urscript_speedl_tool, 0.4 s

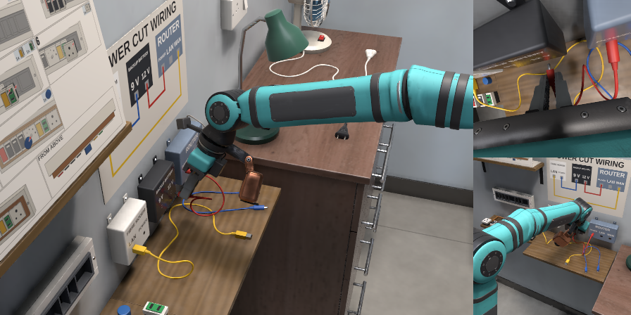R -114 808 1025, -44 89 -9, 30 24 92, 11. Base. Camera 921, 0 57 82, 100 0 0

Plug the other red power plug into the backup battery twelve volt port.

speedl(in_tool([0.021, -0.002, 0.009, 0.00, 0.00, 0.00]), a=5)
rq_move(255)
set_base([0.000, 0.000, 0.000])
